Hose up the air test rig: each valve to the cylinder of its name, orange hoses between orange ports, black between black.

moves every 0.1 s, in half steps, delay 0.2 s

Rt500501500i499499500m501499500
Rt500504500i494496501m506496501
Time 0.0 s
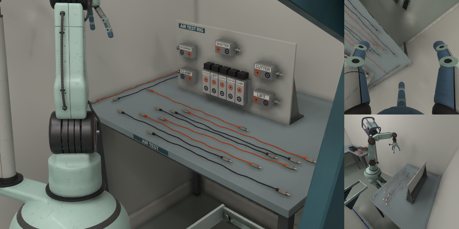C525 R424591624500600500409500542142t500418647i571541647m429541647e433542539

Rt500522506i478487506m522487506
Rt500535507i476487505m524487505
Rt500535505i476487503m524487503
Rt500539498i476487500m524487500
Rt500541490i477486498m523486498
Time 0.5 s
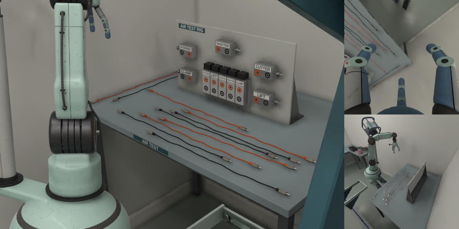C525 R424591624500600500409500542099t500444653i551529652m449529652e433542539

Rt500540485i477487496m523487496
Rt500536477i481489495m519489495
Rt500531472
Rt500525474
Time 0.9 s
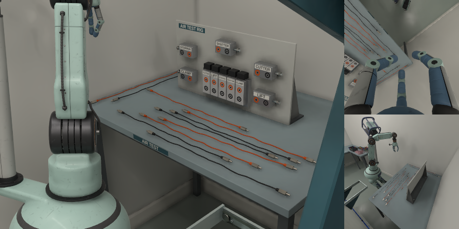C525 R424591624500600500409500542025t500494642i524514649m476514649e433542539

Rt500519478
Rt500512486
Rt500505490
R516506507503502500500
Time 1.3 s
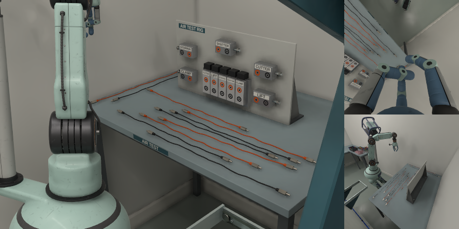C525 R424591624500600500409500542025t500526611i515509647m485509647e433542539

R539516518506504500500t500499497
R557522524513510498500t500499498
R566524530521516498500t500499497
R567518528525518497500t500500496
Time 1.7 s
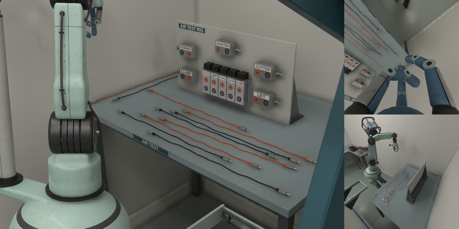C525 R430594627500600503410498544026t500528604i515509647m485509647e434542538

R566514527528520497500t500500496
R561514525530520495500
R559512526528520494500
R556510526527520492500
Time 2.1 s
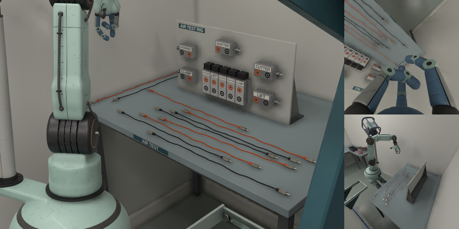C525 R444598634503598522417490556026t500528599i515509647m485509647e434541533

R556508526528522491500t500500501
R556508526527522489500
R560508527528520488500t500500502
R563508530527520487500
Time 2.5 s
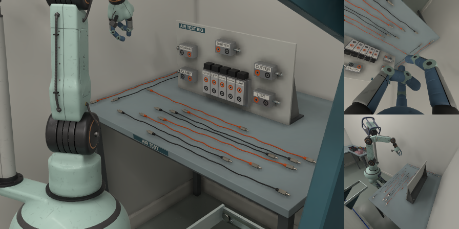C525 R457600640513591540426482565026t500528599i515509647m485509647e434540529

R564506531525520488500t500501502
R564506531521516490500t500501502
R559506528514512491500
R550504523508508494500
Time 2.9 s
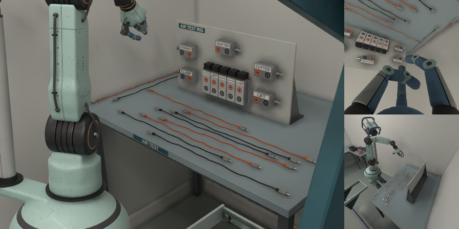C525 R472602647527580553435475572026t500528601i515509647m485509647e435540531

R541502520
R529502513
hold
hold
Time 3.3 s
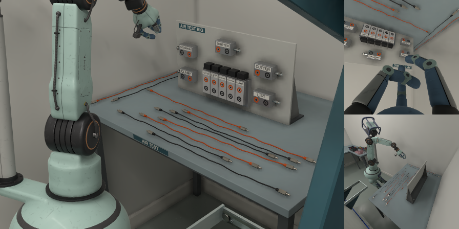C525 R482603652532577555437473573027t500529602i515509647m485509647e436541536

hold
hold
B503502495
B512508483
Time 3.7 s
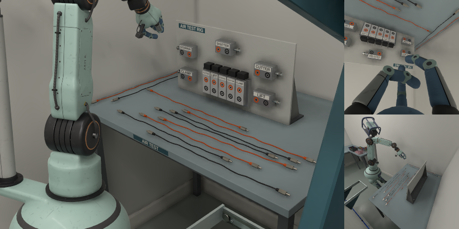C525 R483603652532577556437473573027t500529602i515509647m485509647e436541536

B523515468
B534521453
B543526442
B547528436
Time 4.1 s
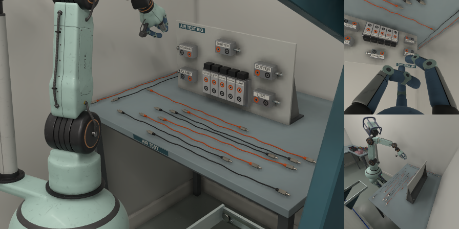C525 R490602655536576554442473577027t500529602i515509647m485509647e436541546

B548528435
B546527438
B541525444
B533521453
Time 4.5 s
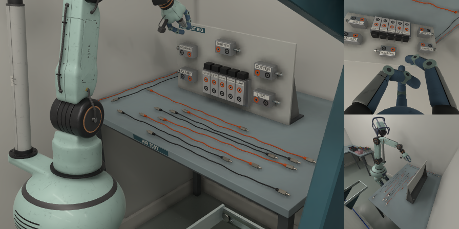C525 R514603667546577545458473587027t500529602i515509647m485509647e440541568

B522514468
B511507483
R500496492
hold
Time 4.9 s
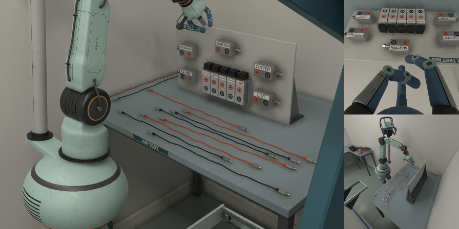C525 R531603671551577539470474592026t500529603i515509647m485509647e443541580

hold
hold
hold
hold
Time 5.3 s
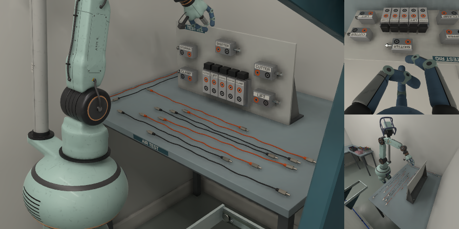C525 R531602670551577539470473592027t500529602i515509647m485509647e443541580

hold
hold
R499498499
R493490493
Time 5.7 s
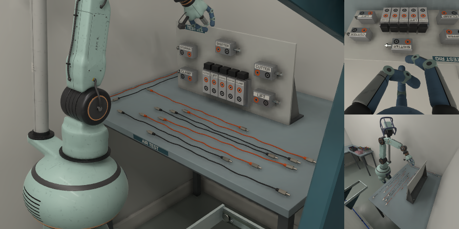C525 R531603670551577539470473592027t500529602i515509647m485509647e443541580

R487482485
R479490469
R476506452500502500500
R482520449497512503500
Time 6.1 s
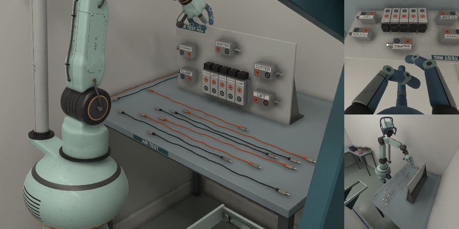C525 R528600666551577539470474592027t500529602i515509647m485509647e440540576

R490530452497524506500
R500534459496532507500
R506530464495534509500
R508526469496536510500
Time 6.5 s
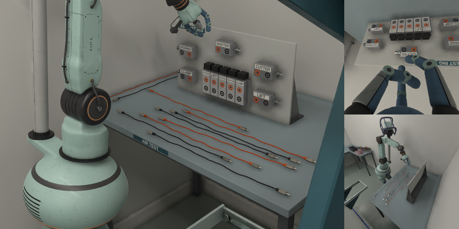C525 R526606655554579530485474595027t500529602i515509647m485509647e437539572

R509526473497536509500
R512526476497536509500
R514524477499536510500
R514522477499536510500
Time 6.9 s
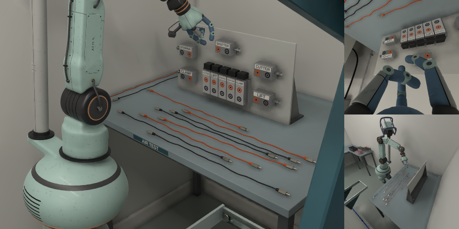C525 R528612649554583513513476596026t500529602i515509647m485509647e440540576

R514522480500536508500
R515522481500536508500
R517520483500534508500
R517522483500534508500
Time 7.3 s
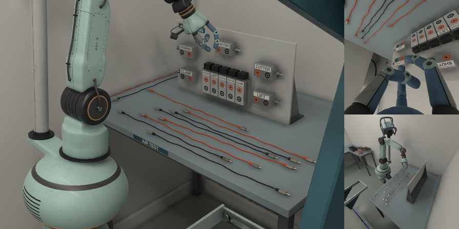C525 R531617643550587498541478589027t500529602i515509647m485509647e444542581

R515522484502536510500
R517522485503536508500
R517522485504534507500
R517522485504534507500
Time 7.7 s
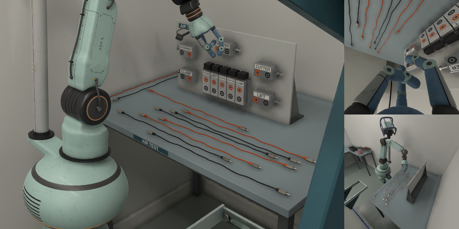C525 R534622640541590487565481574026t500529602i515509647m485509647e450544587

R518520487503534508500
R518522487504536507500
R517522488506536506500
R518522487506536506500
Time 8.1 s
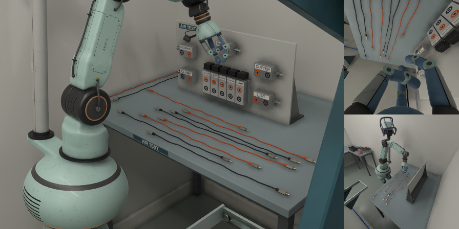C525 R538627636532593480583483553027t500529602i515509647m485509647e457548591

R517522488507534507500
R517524488507534507500
R517524488506534506500
R518524490507536504500
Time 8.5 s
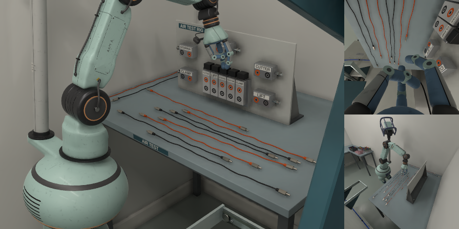C525 R541632634521595478595486528027t500529602i515509647m485509647e463551594

R517526488510536504500
R517526488509534503500
R515526490509534503500
R517528491509536503500
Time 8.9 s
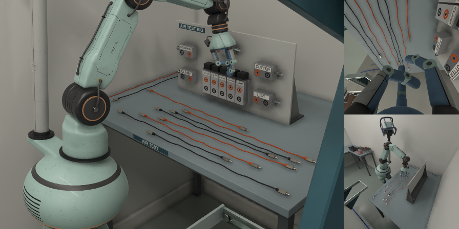C525 R545637631512597479599488501027t500529602i515509647m485509647e469555596

R517528491509536503500
R515530490510534501500
R515530490508534500500
R514534491508536500500
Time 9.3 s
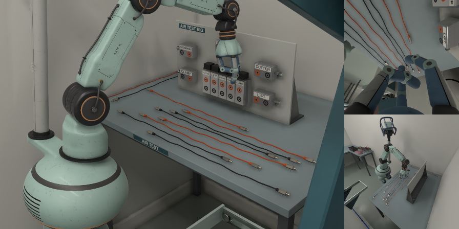C525 R548644629505598483596491473027t500529602i515509647m485509647e474558596

R515534493510536498500
R514534491510534498500
R511538491510534498500
R511542494508534497500
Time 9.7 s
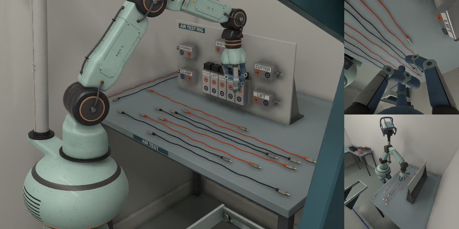C525 R551651628501599489585493447026t500529602i515509647m485509647e479560595

R511544494508534497500
R510548496508536497500
R508552494507534496500
R507552496506520497500
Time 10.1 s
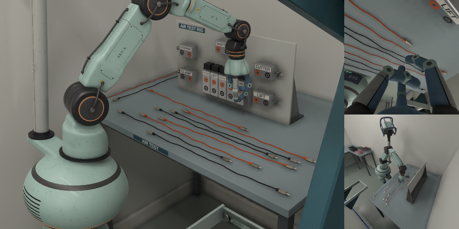C525 R554661627501600495567496426027t500529602i515509647m485509647e482563595

R504550498503508497500
R503540500501502499500
R500530500
R500516500
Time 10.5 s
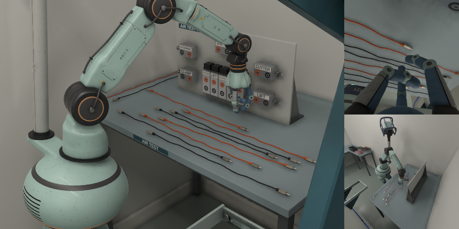C525 R555672626502600497560497420026t500529603i515509647m485509647e485566596

R500504500
hold
hold
R499512510500496500500
R498528523500492500500
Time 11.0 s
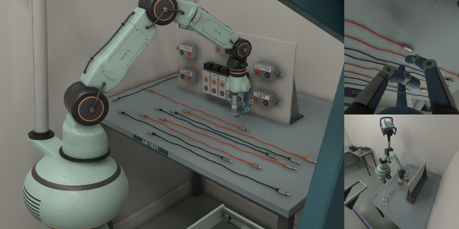C525 R555674626502600498560497420027t500529602i515509647m485509647e486567596

R496540527500488500500
R498544523500488500500
R498546517500492500500
R499542513
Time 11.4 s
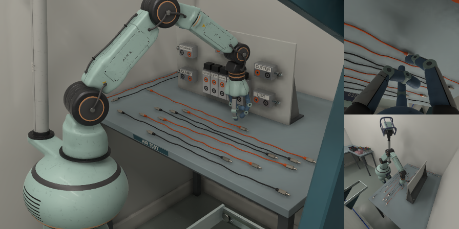C525 R554682631502600497566497425027t500529602i515509647m485509647e489571599

R499534507
R500524503
R500516500
R501510499
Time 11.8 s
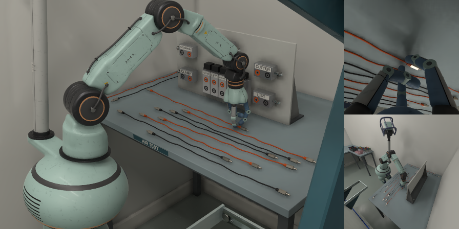C525 R554689633502600497567497426026t500529602i515509647m485509647e491575602

R507508493
R512506487i500500501m500500501
R512506484i500503502m501503502
R510506484i501505503m500506503
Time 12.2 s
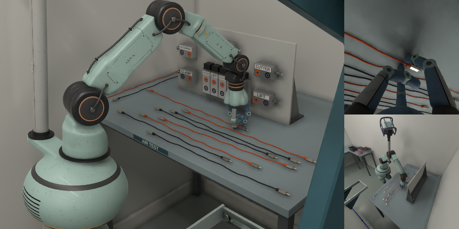C525 R555690632502600498567497426024t500529602i514506645m486506645e492576601

Ri503508503m499509503
Ri505511504m496512504
hold
hold
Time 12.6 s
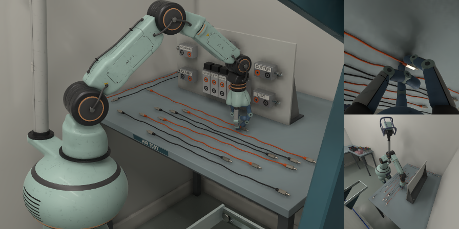C525 R556690630503600498567497426022t500529603i513507646m488508646e492576600

R504504493
R505498491499498501500
hold
Ri500495498m498493498
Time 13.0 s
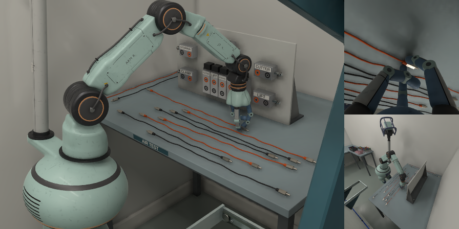C525 R556689629502600498567497426029t500529602i515513648m487514648e492575600

Ri500491497m496490498
Ri501488496m496490497
R500502500i499495498m499496499
Ri499502500m502502500
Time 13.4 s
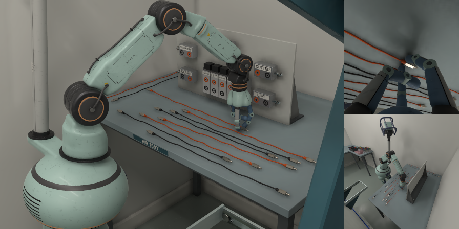C525 R557689629502600497567497426027t500529602i516505646m483506646e493576600

Ri492501501m508500501
Ri487497495m513496495
Ri488495494m514496493
Ri488494493m513496493
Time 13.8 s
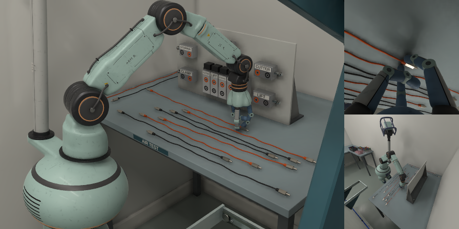C525 R557689629502600497567497426020t500529602i511505646m488505646e493576600

Ri487496492m514497492
Ri486498492m514498492
Rt500499498
hold
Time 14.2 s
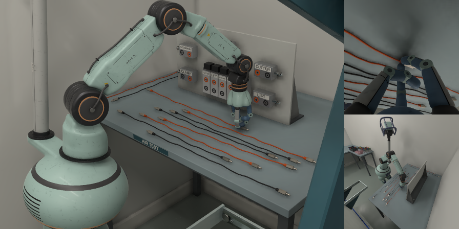C525 R557690629502600497567497426015t500529603i509502644m491503644e493576600

Rt500499497
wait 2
R501500499507500504500
R503502497514500511500
R504502496517500517500
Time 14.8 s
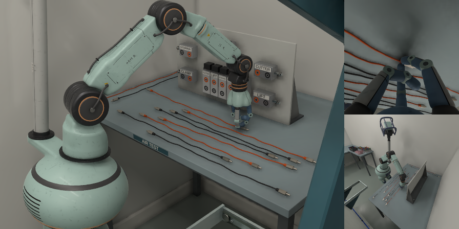C525 R557690629502600498567497426015t500528599i509502644m492503643e493576599

R503502497516500515500
R501502499510500510500
R499498499
R499490499
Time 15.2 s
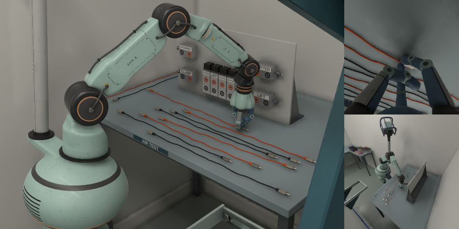C525 R557690629491599510567513427014t500527599i509501643m492503643e496578596

R499480499
R499470499
R497464497
R497462497
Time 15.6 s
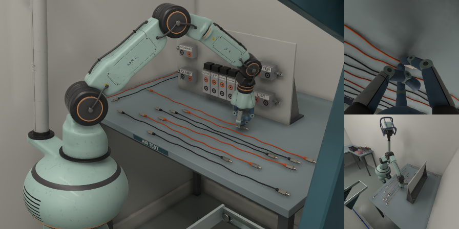C525 R557687629491599510567514427014t500528599i509501643m492503643e495576596

R497464497
R499476499
hold
hold
